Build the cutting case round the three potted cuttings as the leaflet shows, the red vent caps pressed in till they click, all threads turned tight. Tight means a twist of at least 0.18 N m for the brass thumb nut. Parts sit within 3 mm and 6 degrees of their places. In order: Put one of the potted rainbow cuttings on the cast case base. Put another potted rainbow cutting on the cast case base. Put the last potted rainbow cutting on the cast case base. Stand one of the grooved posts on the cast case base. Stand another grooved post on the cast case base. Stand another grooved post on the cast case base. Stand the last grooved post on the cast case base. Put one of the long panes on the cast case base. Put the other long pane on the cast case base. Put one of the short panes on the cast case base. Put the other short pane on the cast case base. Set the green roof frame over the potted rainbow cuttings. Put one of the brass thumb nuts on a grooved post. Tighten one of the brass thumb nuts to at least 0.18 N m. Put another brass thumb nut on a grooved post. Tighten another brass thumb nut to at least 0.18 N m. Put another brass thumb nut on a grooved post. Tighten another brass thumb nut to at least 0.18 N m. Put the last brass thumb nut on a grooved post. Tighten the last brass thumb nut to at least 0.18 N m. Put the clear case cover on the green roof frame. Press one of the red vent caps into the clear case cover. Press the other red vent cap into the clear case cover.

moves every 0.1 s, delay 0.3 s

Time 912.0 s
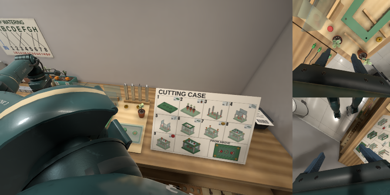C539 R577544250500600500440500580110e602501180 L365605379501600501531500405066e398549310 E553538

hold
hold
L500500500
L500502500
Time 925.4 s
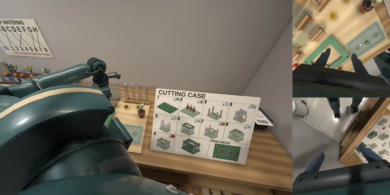C539 R578544250500600500440500580110e602501180 L441603361502600501547500412066e394553299 E553538

L444501486500498501500e496498466
L444501486500498501500
L455501489499499500500e496468478
L471501492e498436490
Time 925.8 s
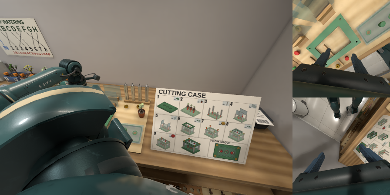C539 R577544250500600500440500580110e602501180 L418603355503600501549500413066e391553283 E553538

L483500496500499501500e504425503
L485500496e508438506
L485501496e509457506
L485500496e509467506
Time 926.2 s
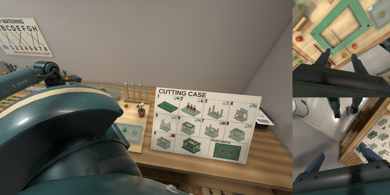C539 R577544250500600500440500580110e603501180 L402603351502600500550499413066e391533278 E553538

L485500497500499500500e508475506
L484500496e507480506
L470501493500499500500e507482505
L454503488500499500500e505488503
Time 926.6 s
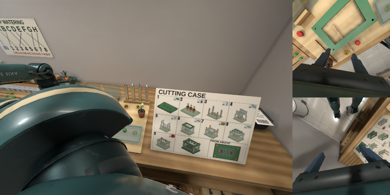C539 R578544250500600500440500580110e603501180 L396603350502600501551500414066e395518281 E553538

L445504486500498500500
L446506486
L458510489500499500500e495513501
L472512493e498507507
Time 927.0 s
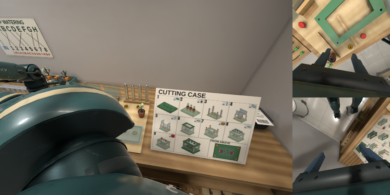C539 R577544250500600500440500580110e602501180 L378604346502600501553499415066e396514282 E553538

L487508497500499501500e500501507
hold
hold
L500500500
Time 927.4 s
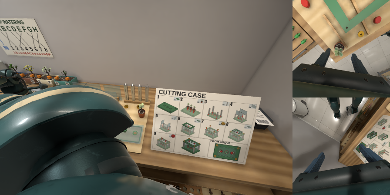C539 R578544250500600500440500580110e603501180 L366608343503600501554499416066e395518283 E553538

L500501500
L499507502
L499515503
L499526503
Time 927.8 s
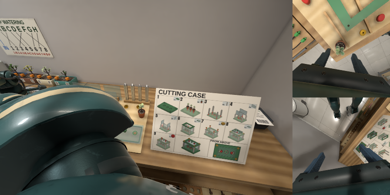C539 R578544250500600500440500580110e602501180 L365609343502600501555500416066e395517284 E553538

L499534501
L500534500
L500528500
L500520501
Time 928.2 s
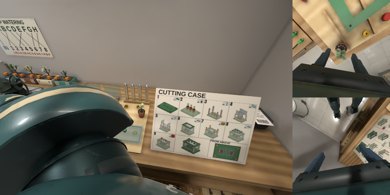C539 R577544250500600500440500580110e602501180 L365618343502600501554500416066e393523287 E553538

L500514500
L500508500
hold
hold
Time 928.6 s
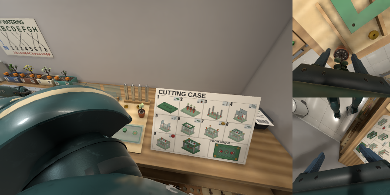C539 R577544250500600500440500580110e602501180 L365628344502600501555500416066e392529289 E553538

L500499500500501500497
hold
L500500500500500500497
hold
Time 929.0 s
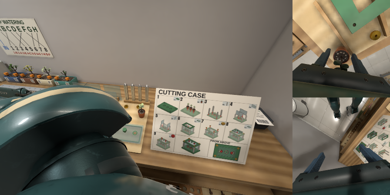C539 R577544250500600500440500580110e602501180 L365628344502600501554500416063e392529289 E553538

L500500500500500500497
hold
L500500500500500500497
hold
